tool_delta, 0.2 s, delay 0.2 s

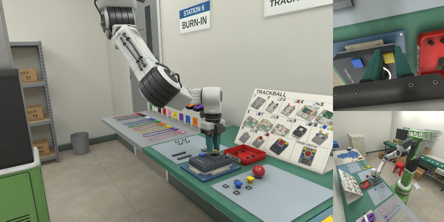R 179 386 956, 0 100 0, 86 0 50, 27. Base. Camera 440, -1 22 98, 100 5 0

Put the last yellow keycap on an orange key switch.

R475498469500500500500 B500500500
